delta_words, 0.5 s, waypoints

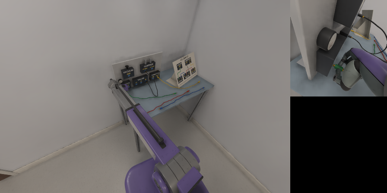R -221 730 796, -17 95 28, 86 0 52, 0, tips 17 36 105, 19 57 102, 7 32 69, -8 29 64, -17 31 56. Base. Camera 775, 0 72 70, 100 0 0

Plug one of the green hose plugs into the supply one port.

R left 6 away 5 tipaway 0 open 1t504522485i505482485m500500500r500500499l501500500 B500501500
